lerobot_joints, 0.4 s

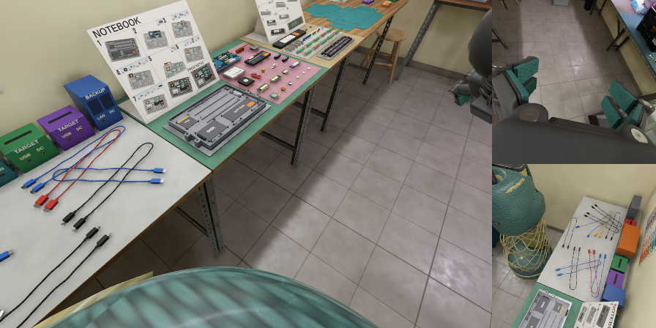R joints 161 23 42 131 -91 -70 119, 623 -141 1159, 66 -39 -64, -51 -86 0, 112. Torso joints 554. Base. Head 33 49. Camera 114 42 1400, 55 36 -75, 55 -84 0
{"j1.pos": 161.1, "j2.pos": 23.0, "j3.pos": 42.1, "j4.pos": 131.2, "j5.pos": -91.4, "j6.pos": -69.8, "j7.pos": 118.6, "grip.pos": 100, "t1.pos": 554.3, "forward.pos": 0.0, "left.pos": 0.0, "turn_left.pos": 0.0, "pan.pos": 33.3, "tilt.pos": 48.9}

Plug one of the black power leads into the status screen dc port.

{"j1.pos": 161.0, "j2.pos": 22.9, "j3.pos": 42.1, "j4.pos": 131.1, "j5.pos": -91.5, "j6.pos": -69.8, "j7.pos": 118.5, "grip.pos": 100, "t1.pos": 554.3, "forward.pos": -92.2, "left.pos": -0.1, "turn_left.pos": 0.1, "pan.pos": 33.3, "tilt.pos": 48.9}
